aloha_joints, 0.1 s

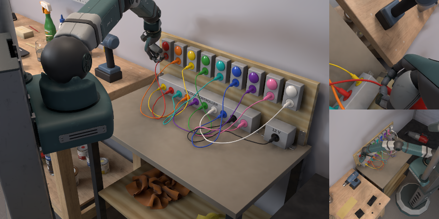R joints -50 72 47 41 -62, 534 533 1007, 41 -34 -85, -19 88 -44, 0, tips 17 38 106, 19 53 109, 6 45 63. Torso joints 824. Base. Camera -62 -852 1656, 35 79 -51, 91 -41 -1
[-0.876, 1.253, 0.826, 0.721, -1.085, 0.00, 0.017, 0.038, 0.106, 0.019, 0.053, 0.109, 0.006, 0.045, 0.063, 0.824, 0.000, 0.000, 0.000]

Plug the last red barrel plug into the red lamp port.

[-0.879, 1.258, 0.803, 0.738, -1.083, 0.00, 0.018, 0.042, 0.104, 0.020, 0.048, 0.105, 0.006, 0.045, 0.063, 0.824, 0.000, 0.000, 0.000]
